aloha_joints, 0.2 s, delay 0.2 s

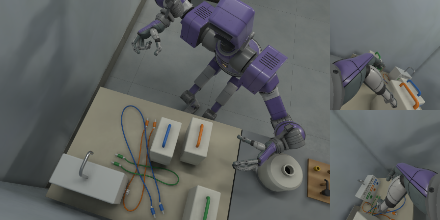R joints 37 112 44 140 -100 66 -27, 462 -186 1145, 66 63 -40, 62 -76 -18, 38, tips 15 8 119, 15 80 112, 6 44 74, -10 40 67. L joints 32 47 48 126 90 -65 59, 465 330 1024, 44 -85 -28, -90 -43 -11, 96, tips 15 12 123, 21 -106 124, 4 -106 125, -13 -107 122. Torso joints 265. Base. Camera 839 228 1840, -33 -25 -91, -69 72 5
[0.550, 0.814, 0.831, 2.200, 1.565, -1.127, 1.037, 1.00, 0.015, 0.012, 0.123, 0.021, -0.106, 0.124, 0.004, -0.106, 0.125, -0.013, -0.107, 0.122, 0.645, 1.960, 0.765, 2.445, -1.744, 1.154, -0.477, 0.40, 0.015, 0.008, 0.119, 0.015, 0.080, 0.112, 0.006, 0.044, 0.074, -0.010, 0.040, 0.067, 0.265, 0.000, 0.000, 0.000]

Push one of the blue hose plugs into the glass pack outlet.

[0.550, 0.814, 0.831, 2.200, 1.565, -1.127, 1.037, 1.00, 0.015, 0.012, 0.123, 0.021, -0.106, 0.124, 0.004, -0.106, 0.125, -0.013, -0.107, 0.122, 0.645, 1.960, 0.764, 2.445, -1.744, 1.154, -0.477, 0.17, 0.017, 0.025, 0.107, 0.016, 0.069, 0.108, 0.006, 0.043, 0.075, -0.010, 0.040, 0.066, 0.265, 0.000, 0.000, 0.000]
